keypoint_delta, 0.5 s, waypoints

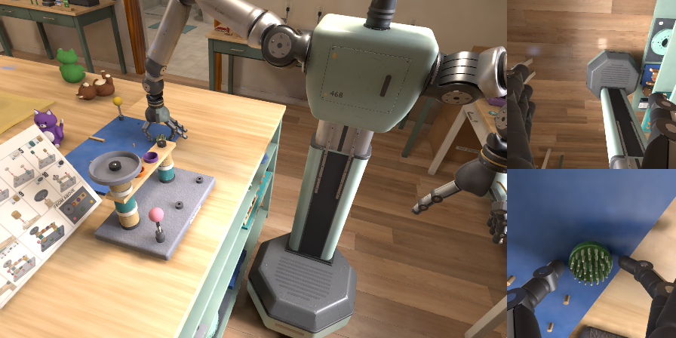R -336 736 1084, 0 100 -1, 97 0 25, 60, tips 0 -40 145, 23 103 129, 0 38 146, -23 99 133. L 453 461 440, 0 100 0, -94 0 33, 126, tips 0 76 145, 23 -74 147, 0 -74 147, -23 -74 147. Base. Camera 1611, 4 63 78, 100 -7 0

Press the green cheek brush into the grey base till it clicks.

R500502500508501501490501497t500505500i500500500m500495501r500504496 L500500500 B500500500
